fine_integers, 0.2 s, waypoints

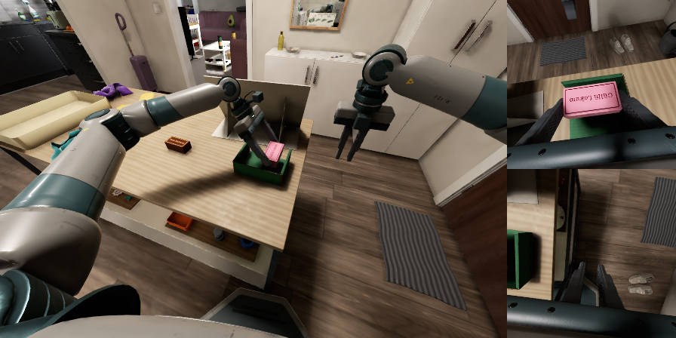R 599 -199 125, -1 -4 -100, -18 -98 4, 24. L 620 37 83, -11 -61 -79, -98 18 0, 104. Base. Camera 135 14 495, 68 13 -72, 19 -98 0
59889,-19945,12462,30853,-2877,-122,2370,61967,3663,8268,16481,-19745,5660,10434,0,0,0

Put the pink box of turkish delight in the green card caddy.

59876,-19856,12490,30843,-2875,-121,2370,61846,3394,3745,16432,-19734,5716,9435,-1,12,-1
